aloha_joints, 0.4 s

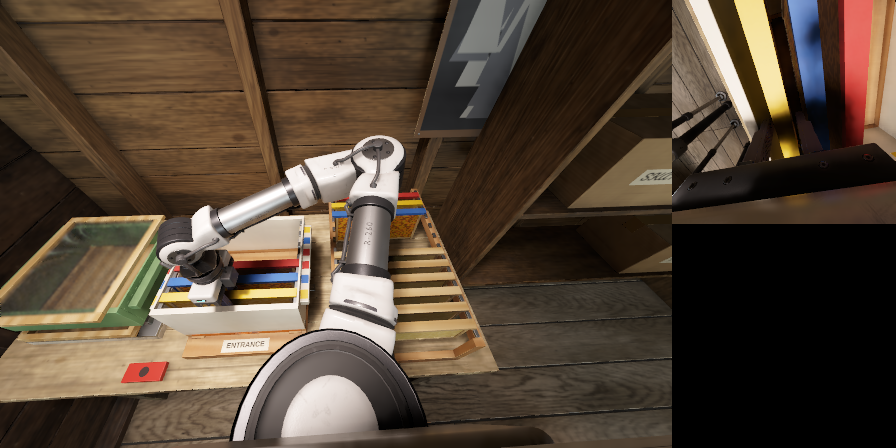R joints 22 102 -95 133 -85 79 22, 489 245 201, 0 -1 -100, 100 -2 0, 32. Torso joints 684. Base. Camera 248 -4 732, 65 -4 -76, -5 -100 0
[0.375, 1.775, -1.660, 2.326, -1.479, 1.373, 0.377, 0.29, 0.684, 0.000, 0.000, 0.000]

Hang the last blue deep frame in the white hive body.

[0.415, 1.809, -1.538, 2.319, -1.372, 1.437, 0.338, 0.29, 0.683, 0.000, 0.000, 0.000]
